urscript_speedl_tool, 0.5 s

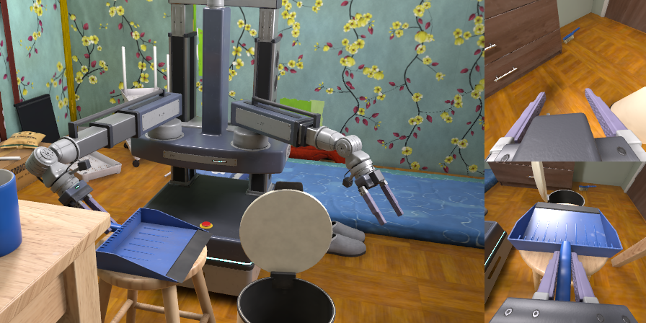R -324 599 1095, 73 66 -18, -24 0 -97, 22. L 451 609 1227, 48 70 -54, -75 0 -66, 80. Camera 1094, 1 35 94, 100 -4 0

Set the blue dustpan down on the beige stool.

speedl(in_tool([0.000, 0.000, 0.001, 0.00, -0.03, 0.00]), a=5) # right
rq_move(97) # right
speedl(in_tool([0.000, 0.000, 0.000, 0.00, 0.00, 0.00]), a=5) # left
rq_move(0) # left
